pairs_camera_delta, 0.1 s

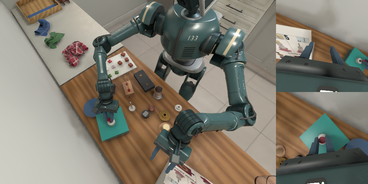R -155 146 763, 0 82 57, -99 -10 14, 21. L 83 260 521, -34 81 47, -78 -53 35, 57. Base. Camera 866, -7 -48 -88

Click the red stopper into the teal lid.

R: position x=+1 y=+4 z=+6 rotation rx=-0.1 ry=-0.3 rz=-0.1 grip=-20 | L: position x=+0 y=+0 z=+0 | base forward=+0 left=+0 turn_left=+0.0
